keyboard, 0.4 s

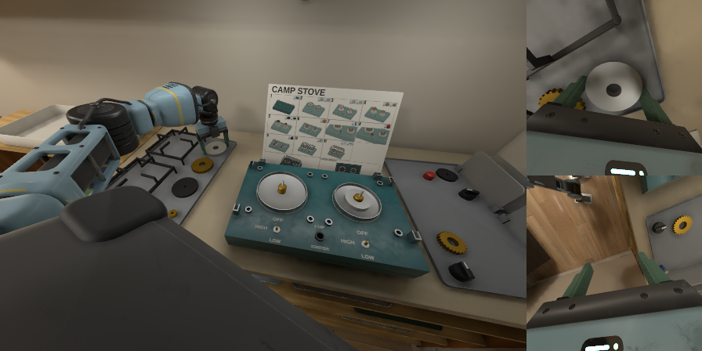R 422 253 -22, -1 100 0, 30 1 95, 80. L -203 457 608, 0 100 0, 83 0 56, 92. Base. Head 32 46. Camera 475, 0 72 70, 100 0 0

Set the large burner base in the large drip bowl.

L> d1 r9 x20
